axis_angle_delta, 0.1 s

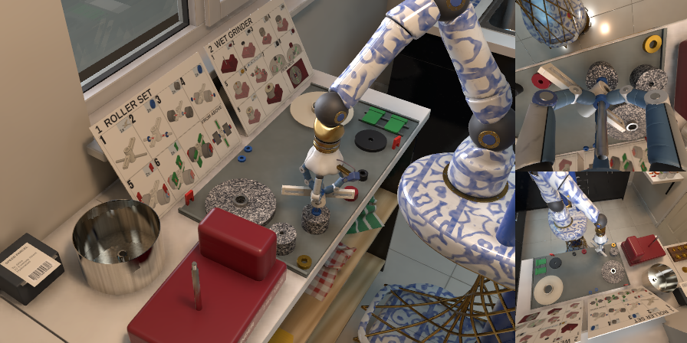R 367 256 978, 0 4 -100, 71 70 3, 19, tips 0 -18 132, 16 8 132, -15 9 132. Base. Camera -33 1182 1961, 39 -63 -67, -84 -54 1

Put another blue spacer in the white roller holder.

position: 0.0 0.0 0.0; gripper: 2.2; thumb: 0.0 -0.2 0.0; index: 0.1 0.1 0.0; middle: -0.1 0.1 0.0
base: 0.0 0.0 0.0
